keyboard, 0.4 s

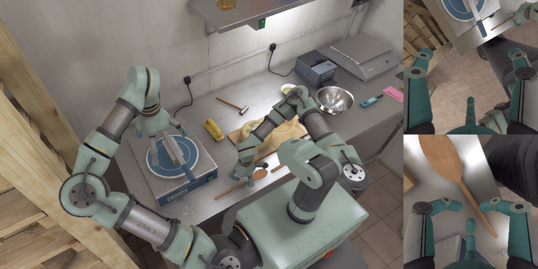R 134 1123 651, 0 100 0, -52 0 -85, 34, tips 0 -25 133, 21 13 132, -21 13 132. L -165 652 510, 0 100 0, 88 0 48, 142, tips 0 82 147, 71 -41 147, -71 -41 147. Camera 1160, -4 77 64, 100 5 0

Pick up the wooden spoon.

R> a2 f25 x1
